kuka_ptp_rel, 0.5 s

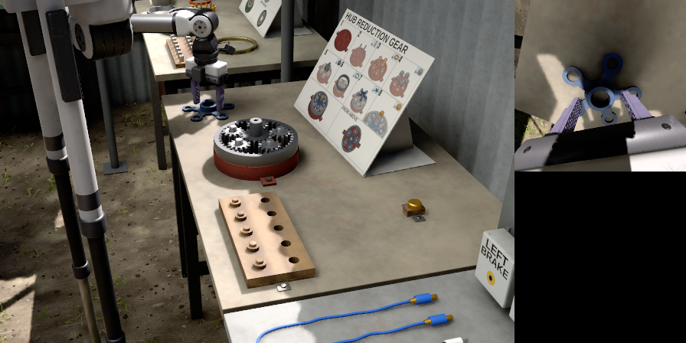R joints -94 79 97 136 102 93 111, 539 141 26, 0 0 -100, 46 -89 0, 71. Torso joints 680. Base. Camera -103 -1331 726, 41 76 -50, 88 -48 -1

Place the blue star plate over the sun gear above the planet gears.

PTP_REL {A1 -0.07, A2 -0.13, A3 0.62, A4 -0.14, A5 0.54, A6 -0.34, A7 0.07}
GRIP(36.2)
